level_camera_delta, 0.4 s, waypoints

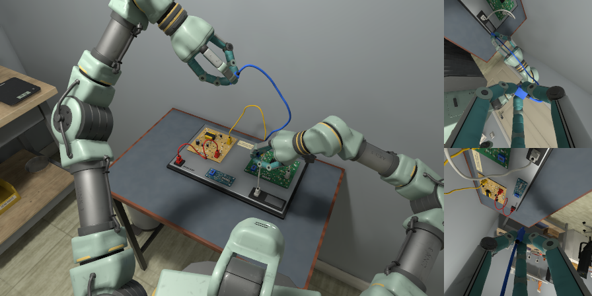R 111 614 591, -60 69 41, -55 2 -84, 7, tips 0 -9 149, 6 12 147, -6 11 147. L 21 342 565, 70 71 -10, 47 -35 81, 14, tips 0 16 146, 10 -5 145, -15 -9 146. Base. Camera 1744, 1 71 71, 100 -1 0

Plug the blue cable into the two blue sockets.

R500499499500498501520t500536467i487470483m513470483 L501500501500500500487t499489494i501501500m510512493 B500501500
